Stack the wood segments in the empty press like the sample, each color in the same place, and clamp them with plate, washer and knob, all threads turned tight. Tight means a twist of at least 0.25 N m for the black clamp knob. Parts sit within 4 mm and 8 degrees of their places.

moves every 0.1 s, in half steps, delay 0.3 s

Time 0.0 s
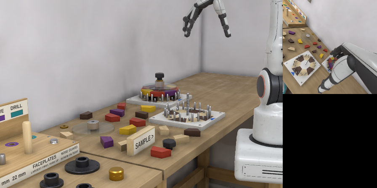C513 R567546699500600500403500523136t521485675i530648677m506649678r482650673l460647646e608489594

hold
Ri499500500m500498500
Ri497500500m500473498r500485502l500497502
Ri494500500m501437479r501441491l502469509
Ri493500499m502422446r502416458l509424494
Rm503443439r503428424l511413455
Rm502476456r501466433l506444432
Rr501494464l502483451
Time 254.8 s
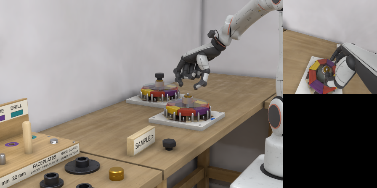C513 R546597679477595480429498570034t522528662i522605664m508562605r486557594l470556584e609506576

Rt499476501
Rt501486498i501509498
Rt502495499
hold
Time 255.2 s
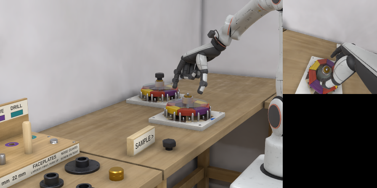C513 R546597679477595480429498570081t522498677i520640678m508562605r486557594l470556584e609506576

hold
hold
hold
R495500484500494498500t499507501i500498500
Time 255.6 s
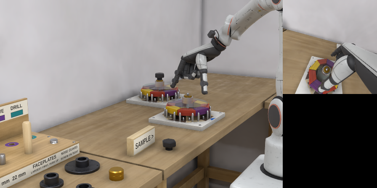C513 R546597679477595480429498570097t522484675i521644678m508562605r486557594l470556584e609506576

R488504467502484498500t499513501i500493500
R479510439504470498500t500516501i500491500
R472514413506456496500t500513500i500492499
R467516395508442494500t500512500i500491499
R463516390508432494500t500513500i500489500
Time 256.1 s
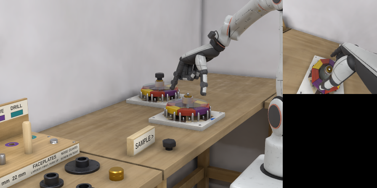C513 R545598674480596479423498564084t521494676i521637679m508562605r486557594l470556584e610506575

R463518390510426496500t500513500i500488500
R465520394510426498500t500512500i500487500
R467520397508426500500t500510500i500488500
R469520399508426502500t500510500i500488500
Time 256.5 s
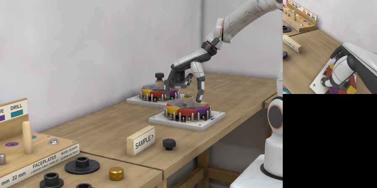C513 R538602651494598480403499523061t521510677i521625678m508562605r486557594l470556584e610506570

R469522397508426504500t500509500i500495500
R469522393508426504500t500502500i500495500
R469524389508426506500t500502500i500496500
R469524385506428506500i500497500
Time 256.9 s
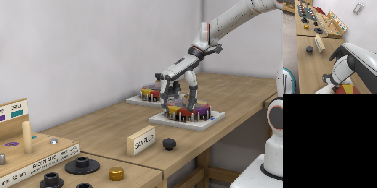C513 R532607629503599490405500468041t521524677i521609678m509562605r486557594l470556584e609506569

R471524389504436506500t501510499i501490499m500500497r500500497l500500498
R473524401502448506500t500501500i500498500m500500501r499500500l500500501
R481522429498466506500t500507499i500492499m500500499r500500498l500500499
R490516458496482504500t499497500i499504500m500500502r500500501l500500501
